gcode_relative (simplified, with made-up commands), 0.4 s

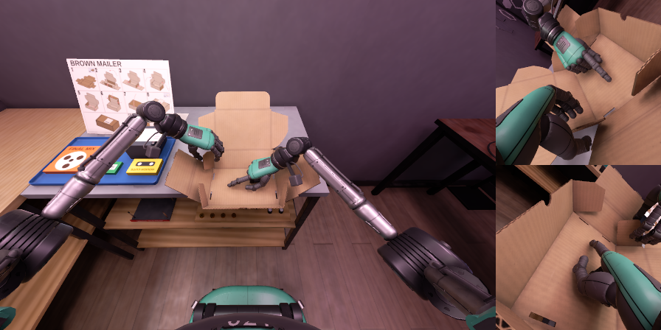R 471 -36 782, 0 1 -100, 5 100 1, 0, tips 36 83 86, 26 145 95, 6 34 69, -9 33 67, -21 34 62. L 539 138 868, 23 1 -97, -1 100 1, 39, tips 15 -20 124, 21 -74 125, 4 -74 125, -13 -75 122, -28 -77 109. Base. Head 0 41. Camera 140 0 1285, 66 0 -75, 0 -100 0

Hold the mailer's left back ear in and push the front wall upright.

T1 M100 (thumb) -1.7 -0.9 -0.9
T1 M100 (index) 2.6 6.9 -7.4
T1 M100 (middle) -0.7 3.2 7.0
T2 G91 G1 X1.0 Y0.1 Z-3.6 A0.0 B0.0 C0.0 S39.7
